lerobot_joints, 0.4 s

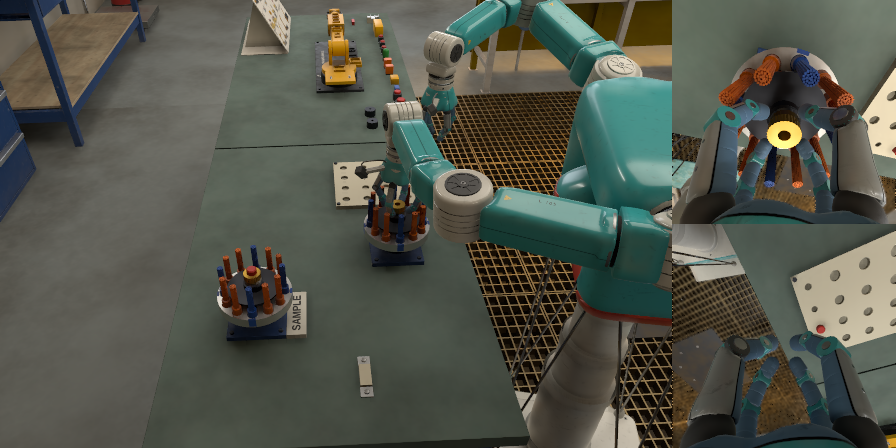R joints 97 80 -89 117 -76 80 -72, 408 -306 185, -1 0 -100, 59 -80 0, 21, tips 0 -17 123, 17 0 123, 0 17 123, -17 0 123. L joints 91 7 -68 61 -96 93 55, 476 -66 131, 0 0 -100, 96 -27 0, 43, tips 0 28 123, 28 0 123, 0 -28 123, -28 0 123. Torso joints 416. Base. Camera 396 964 890, 16 -77 -62, -98 -19 -2
{"right_j1.pos": 96.7, "right_j2.pos": 79.6, "right_j3.pos": -89.3, "right_j4.pos": 116.7, "right_j5.pos": -75.5, "right_j6.pos": 79.6, "right_j7.pos": -72.1, "right_grip.pos": 16, "right_thumb_x.pos": 0.0, "right_thumb_y.pos": -17.2, "right_thumb_z.pos": 123.4, "right_index_x.pos": 17.1, "right_index_y.pos": 0.0, "right_index_z.pos": 123.2, "right_middle_x.pos": 0.0, "right_middle_y.pos": 17.0, "right_middle_z.pos": 123.2, "right_ring_x.pos": -16.8, "right_ring_y.pos": 0.0, "right_ring_z.pos": 122.9, "left_j1.pos": 91.2, "left_j2.pos": 7.1, "left_j3.pos": -68.0, "left_j4.pos": 60.5, "left_j5.pos": -96.2, "left_j6.pos": 92.8, "left_j7.pos": 54.8, "left_grip.pos": 34, "left_thumb_x.pos": 0.0, "left_thumb_y.pos": 28.4, "left_thumb_z.pos": 123.2, "left_index_x.pos": 28.2, "left_index_y.pos": 0.0, "left_index_z.pos": 123.4, "left_middle_x.pos": 0.0, "left_middle_y.pos": -27.8, "left_middle_z.pos": 123.4, "left_ring_x.pos": -27.7, "left_ring_y.pos": 0.0, "left_ring_z.pos": 122.9, "t1.pos": 415.8, "forward.pos": 0.0, "left.pos": 0.0, "turn_left.pos": 0.0}

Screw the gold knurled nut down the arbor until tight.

{"right_j1.pos": 96.7, "right_j2.pos": 79.6, "right_j3.pos": -89.3, "right_j4.pos": 116.7, "right_j5.pos": -75.5, "right_j6.pos": 79.6, "right_j7.pos": -72.1, "right_grip.pos": 16, "right_thumb_x.pos": 0.0, "right_thumb_y.pos": -17.3, "right_thumb_z.pos": 123.4, "right_index_x.pos": 17.4, "right_index_y.pos": 0.0, "right_index_z.pos": 123.3, "right_middle_x.pos": 0.0, "right_middle_y.pos": 17.0, "right_middle_z.pos": 123.5, "right_ring_x.pos": -17.4, "right_ring_y.pos": 0.0, "right_ring_z.pos": 123.1, "left_j1.pos": 90.9, "left_j2.pos": 6.8, "left_j3.pos": -67.3, "left_j4.pos": 60.5, "left_j5.pos": -97.1, "left_j6.pos": 93.4, "left_j7.pos": 105.7, "left_grip.pos": 34, "left_thumb_x.pos": 0.0, "left_thumb_y.pos": 28.6, "left_thumb_z.pos": 123.2, "left_index_x.pos": 27.8, "left_index_y.pos": 0.0, "left_index_z.pos": 123.3, "left_middle_x.pos": 0.0, "left_middle_y.pos": -28.0, "left_middle_z.pos": 123.3, "left_ring_x.pos": -27.8, "left_ring_y.pos": 0.0, "left_ring_z.pos": 122.8, "t1.pos": 415.8, "forward.pos": 0.1, "left.pos": 0.0, "turn_left.pos": 0.0}
